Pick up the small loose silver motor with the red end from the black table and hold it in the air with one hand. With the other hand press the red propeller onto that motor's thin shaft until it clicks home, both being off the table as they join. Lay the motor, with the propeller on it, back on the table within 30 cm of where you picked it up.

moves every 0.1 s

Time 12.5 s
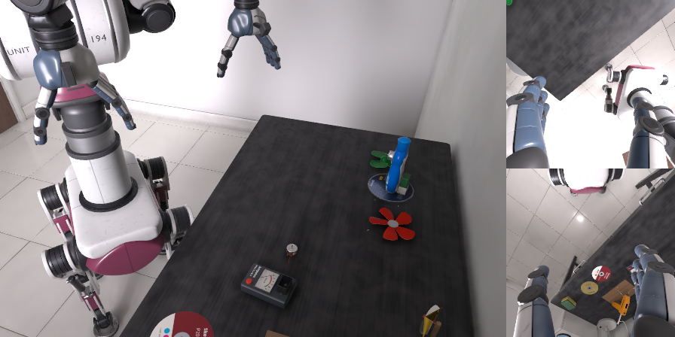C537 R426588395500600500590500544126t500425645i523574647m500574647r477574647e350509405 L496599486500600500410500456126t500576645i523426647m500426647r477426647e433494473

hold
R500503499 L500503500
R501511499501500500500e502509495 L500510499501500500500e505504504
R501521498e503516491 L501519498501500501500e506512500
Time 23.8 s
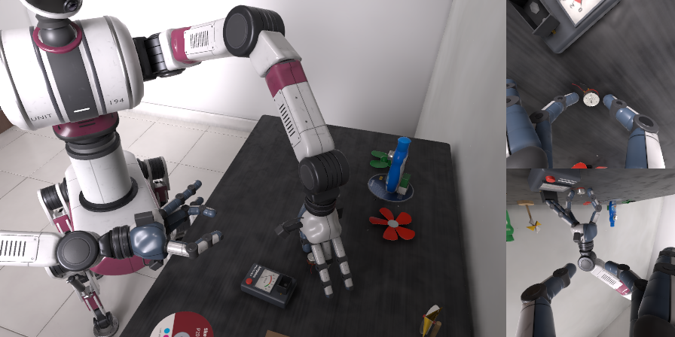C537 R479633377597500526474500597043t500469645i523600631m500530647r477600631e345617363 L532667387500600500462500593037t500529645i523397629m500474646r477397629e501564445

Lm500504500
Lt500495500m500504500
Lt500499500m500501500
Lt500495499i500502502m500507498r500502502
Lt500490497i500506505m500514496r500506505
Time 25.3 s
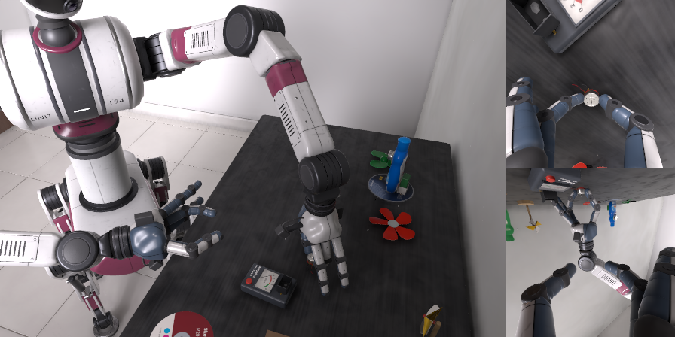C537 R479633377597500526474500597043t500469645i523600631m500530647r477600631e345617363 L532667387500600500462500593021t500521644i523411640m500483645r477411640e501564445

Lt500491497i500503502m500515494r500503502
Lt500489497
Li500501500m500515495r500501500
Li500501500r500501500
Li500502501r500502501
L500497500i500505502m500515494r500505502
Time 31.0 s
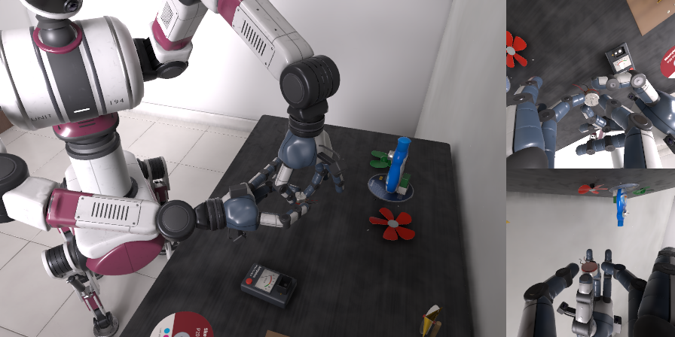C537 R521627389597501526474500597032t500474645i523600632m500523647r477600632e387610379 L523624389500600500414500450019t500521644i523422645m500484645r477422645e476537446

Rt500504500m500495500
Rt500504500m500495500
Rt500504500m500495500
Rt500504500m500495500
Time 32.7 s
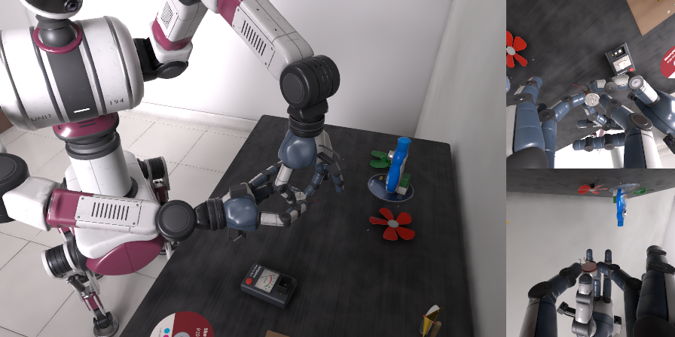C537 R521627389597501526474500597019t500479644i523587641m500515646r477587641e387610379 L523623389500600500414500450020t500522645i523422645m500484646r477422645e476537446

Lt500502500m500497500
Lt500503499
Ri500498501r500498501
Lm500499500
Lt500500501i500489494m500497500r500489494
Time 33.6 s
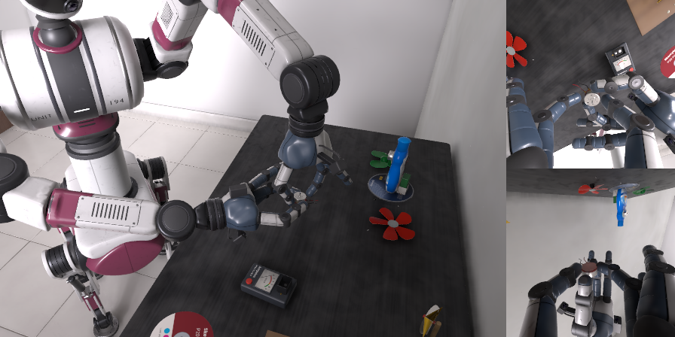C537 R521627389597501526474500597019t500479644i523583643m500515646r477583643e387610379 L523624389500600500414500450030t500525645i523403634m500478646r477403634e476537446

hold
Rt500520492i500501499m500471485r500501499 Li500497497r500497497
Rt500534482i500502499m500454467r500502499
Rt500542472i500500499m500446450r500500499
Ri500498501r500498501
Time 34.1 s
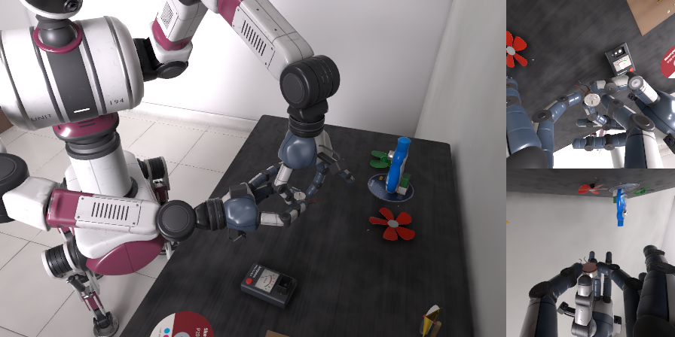C537 R521627389597501526474500597016t500481644i523583643m500515646r477583643e387610379 L523624389500600500414500450030t500525645i523398629m500477647r477398629e476537446

Rt500541472i500497501m500445449r500497501
Rt500540473i500496502r500496502
hold
hold
hold
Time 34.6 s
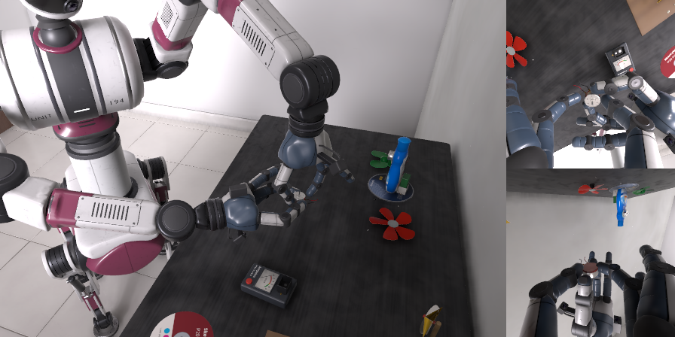C537 R521627389597501526474500597016t500481643i523579645m500515646r477579645e387610379 L523624389500600500414500450030t500525645i523398629m500477647r477398629e476537446

hold
hold
hold
hold
Lt500502500m500498500
hold
Lm500498500
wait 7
L500492500t500508500m500492500
L502484500t500516500m500484500
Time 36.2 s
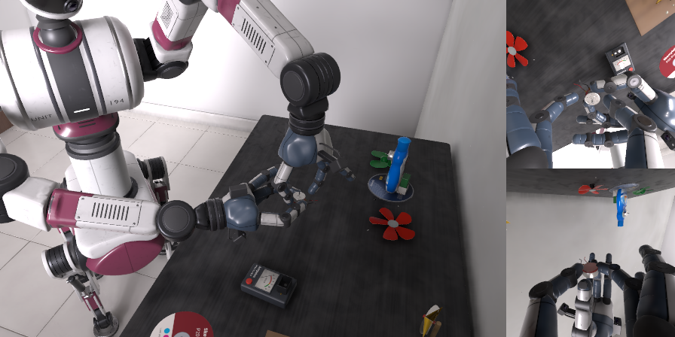C537 R521627389597501526474500597016t500481643i523578645m500515646r477578645e387610379 L523621389500600500414500450041t500530645i523398629m500471647r477398629e476536447

L510476503499497500500t500521500m500479500
L521474506499495500500
L536481510499492499500
L547490512499490498500
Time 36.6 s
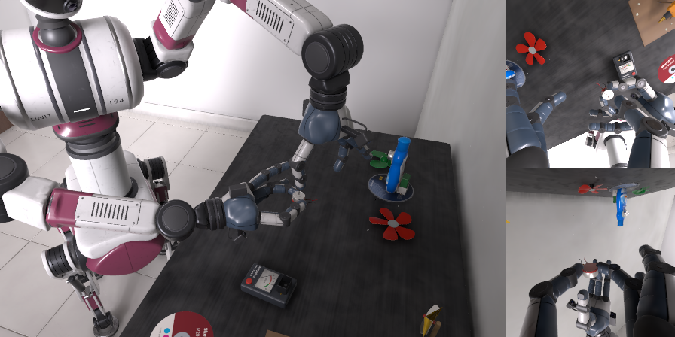C537 R521627389597501526474500597016t500481643i523578645m500515646r477578645e387610379 L534612392501600499418500442076t500547645i523398629m500453647r477398629e479536449

L552497514499489498500
L552501514499489499500
L552502514498489498500
L553504514498489498500
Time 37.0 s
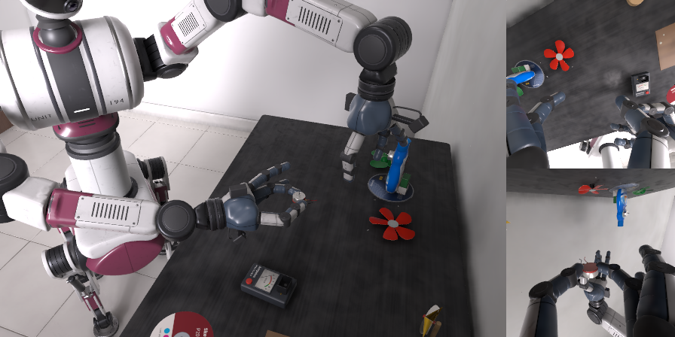C537 R521627389597501526474500597016t500481643i523578645m500515646r477578645e387610379 L557612399504600497429501430078t500548645i523398629m500453647r477398629e491545450

L552508514498489498500
L550516513499488498500
L542528510499488498500
L532539508498489498500
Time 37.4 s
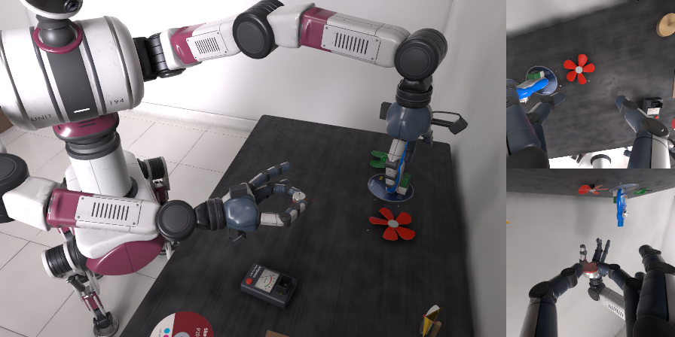C537 R521627389597501526474500597016t500481643i523578645m500515646r477578645e387610379 L574619404506600497441501420078t500548645i523398629m500453647r477398629e505564450

L519546505498489497500
L509550502498489497500
L503551500499490498500
L501550500499492499500
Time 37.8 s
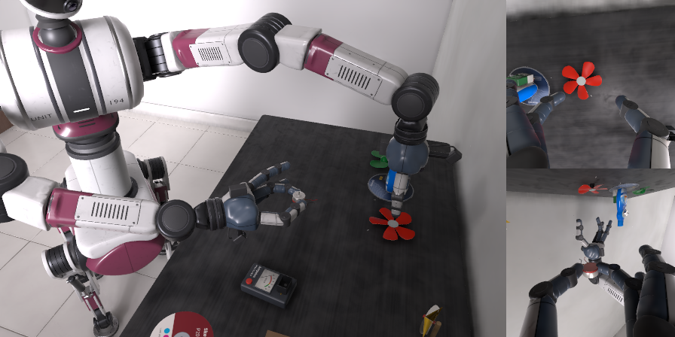C537 R521627389597501526474500597016t500481643i523578645m500515646r477578645e387610379 L580640405509600496454500411078t500548645i523398629m500453647r477398629e508571450

L500538499499495499500
L500524500
L500511500
hold
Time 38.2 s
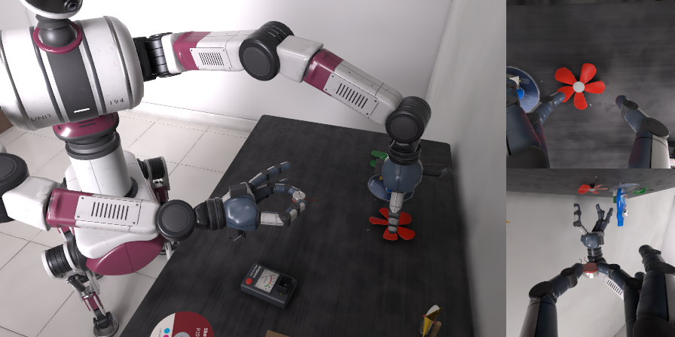C537 R521627389597501526474500597016t500481643i523578645m500515646r477578645e387610379 L580652405510599495458500409078t500548645i523398629m500453647r477398629e508575448

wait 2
Rt500539474i500499500m500445448r500499500
hold
Lt500502500i500501501m500498500r500501501
Lt500509501i500508506m500492501r500508506
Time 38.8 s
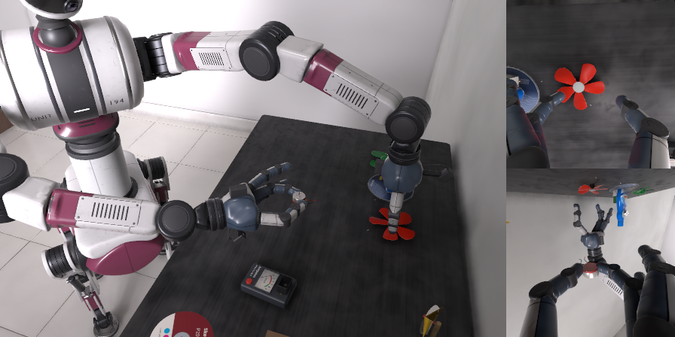C537 R521627389597501526474500597016t500481643i523577645m500515646r477577645e387610379 L580652405510599495458500409080t500549645i523398630m500452647r477398630e508575448

Lt500517502i500518513m500484502r500518513
Lt500520501i500524515m500482501r500524515
Lt500517499i500521511m500482498r500521511
Lt500513498i500513506r500513506
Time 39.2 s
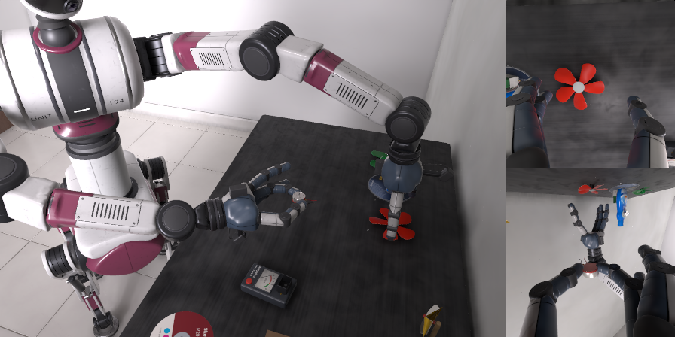C537 R521627389597501526474500597016t500481643i523577645m500515646r477577645e387610379 L580652405510599495458500409122t500570646i523423645m500430647r477423645e508575448

hold
Lt500504499
Lm500499500
L501504503t500496499i500506500m500505500r500506500
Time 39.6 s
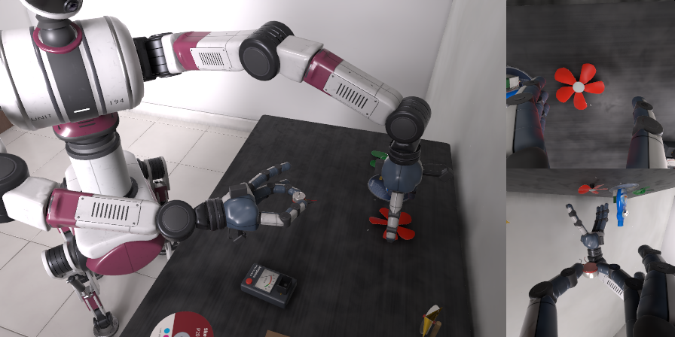C537 R521627389597501526474500597016t500481643i523577645m500515646r477577645e387610379 L580652405510599495458500409126t500575645i523426646m500426646r477426646e508575448

L503510507
L505516510t500496500i500505500m500505500r500505500
L506520511t500496500i500505500m500505500r500505500
L504521510t500496500
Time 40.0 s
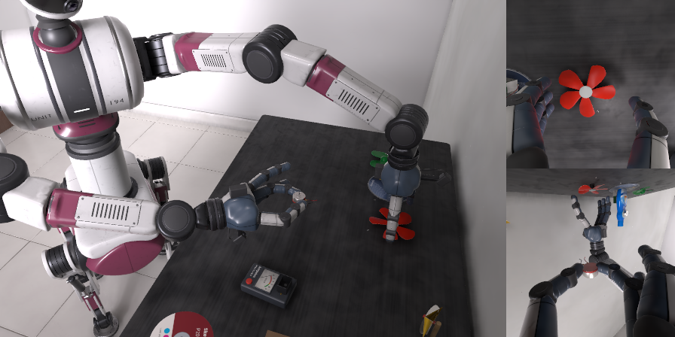C537 R521627389597501526474500597016t500481643i523577645m500515646r477577645e387610379 L582659409510599495458500409117t500569645i523434647m500435647r477434647e510577450

L502520506
L501515502t500499500
L501511500t500497501i500503500m500502500r500503500
L500508500t500498500i500500499m500500499r500500499
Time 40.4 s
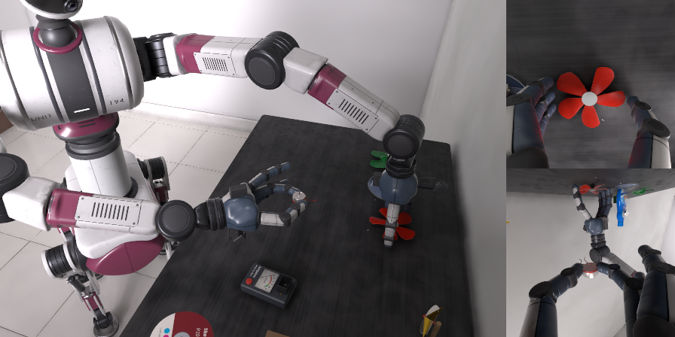C537 R521627389597501526474500597016t500481643i523577645m500515646r477577645e387610379 L582665410510599495458500409112t500567646i523437647m500437647r477437647e511581450

Lt500496500i500502500m500502500r500502500
Lt500500499i500498500m500499500r500498500
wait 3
Lt500494500i500506500m500505500r500505500
Lt500494500r500510500
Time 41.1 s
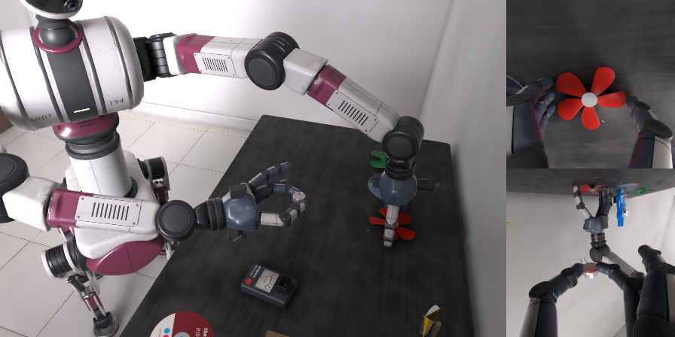C537 R521627389597501526474500597016t500481643i523577645m500515646r477577645e387610379 L582666410510599495458500409110t500565645i523437646m500437647r477437646e511581450

Li500505500m500505500r500505500
Li500506500m500505500r500505500
Lt500503500m500505500r500500501
Lt500499501i500501500m500501500r500503500
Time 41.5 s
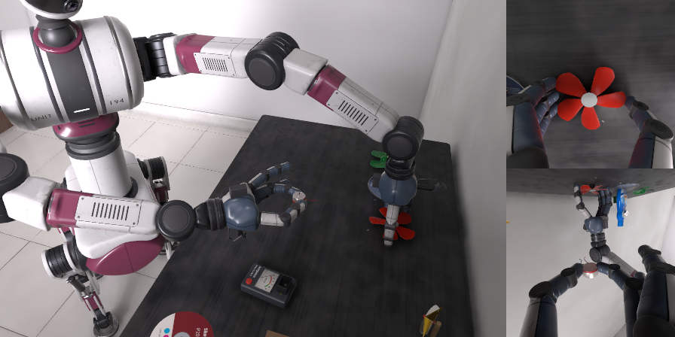C537 R521627389597501526474500597016t500481643i523577645m500515646r477577645e387610379 L582666410510599495458500409101t500563645i523443646m500444647r477442646e511581450

Lt500497501
Lt500494501i500502500m500501500r500504500
hold
Lm500502500
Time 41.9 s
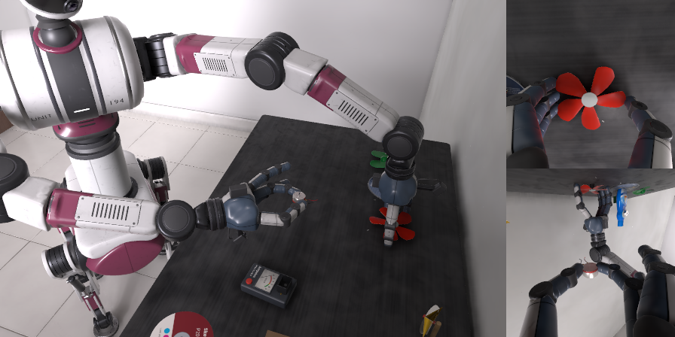C537 R521627389597501526474500597016t500481643i523577645m500515646r477577645e387610379 L582666410510599495458500409100t500562645i523443646m500445646r477443646e511581450

Lr500504500
L500496500
L500488500
L499477500500502500500
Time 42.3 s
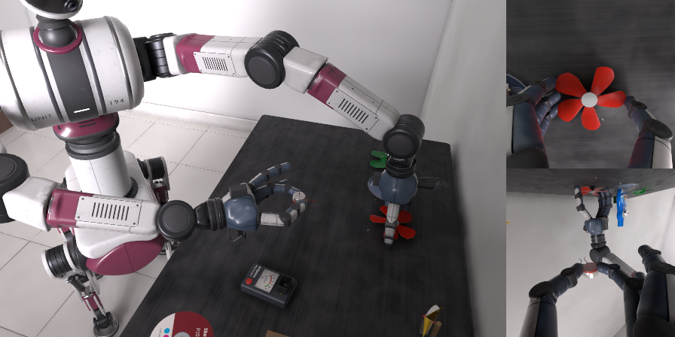C537 R521627389597501526474500597016t500481643i523577645m500515646r477577645e387610379 L582665410510599495458500409099t500562645i523443646m500445647r477444646e511580450

L497465499501504501500
L492456498502506502500
L485452496503509503500
L478452494503511504500
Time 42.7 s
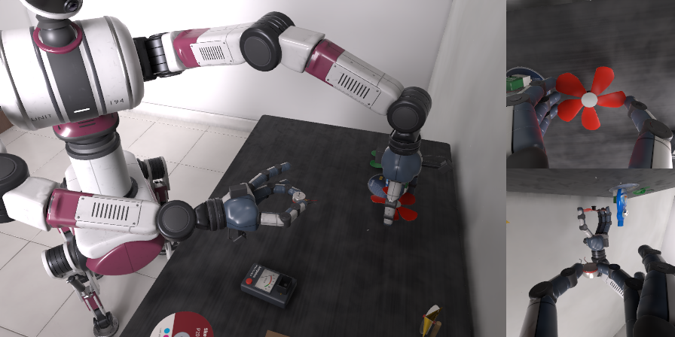C537 R521627389597501526474500597016t500481643i523577645m500515646r477577645e387610379 L579646410507600497450501413099t500562645i523443646m500445647r477444646e508569451

L472454492504512505500
L469456492504512505500
L468457491504512505500
L466458491504512505500
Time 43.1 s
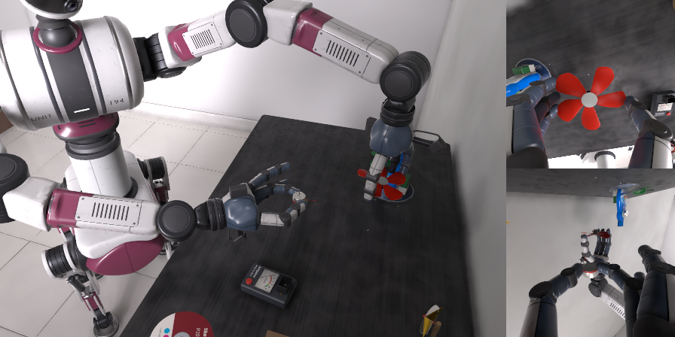C537 R521627389596501526474500597016t500481643i523577645m500515646r477577645e387610380 L566627406501600501435501424099t500562645i523443646m500445647r477444646e501557450

L464461489504512504500
L462465487504512504500
Rt500539475m500445447 L458471484504512505500
L455480480503512505500
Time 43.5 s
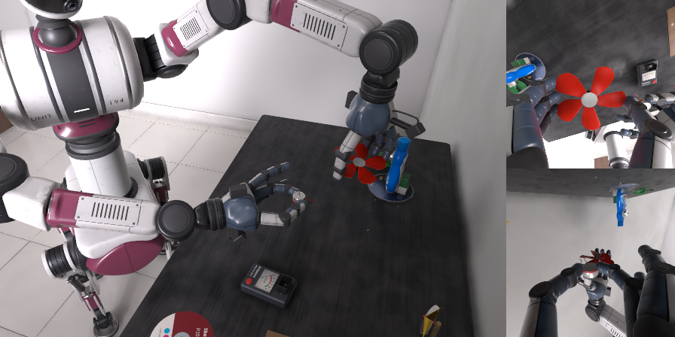C537 R521627389597501526474500597016t500481643i523577645m500515646r477577645e387610379 L550612400496600507423501436099t500562645i523443646m500445647r477444646e492548448

L453488477503512505500
L453493477504511505500
L455498477504511505500
L462501480503510504500
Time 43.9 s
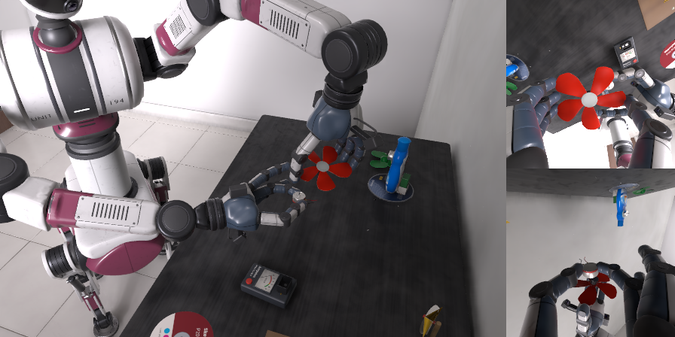C537 R521627389597501526474500597016t500481643i523577645m500515646r477577645e387610379 L530608391491599513413499451099t500562645i523443646m500445647r477444646e483545443

L472501485502507503500
L484500491501504502500
L494500497
L499500499
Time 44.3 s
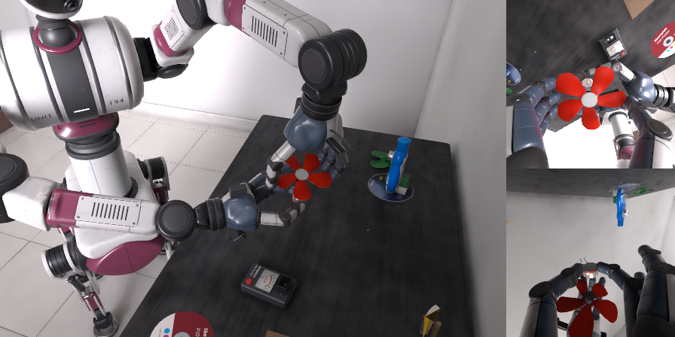C537 R521627389597501526474500597016t500481643i523577645m500515646r477577645e387610379 L522609386489598516410497457099t500562645i523443646m500445647r477444646e479546440

hold
L500500500
hold
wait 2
L501508502
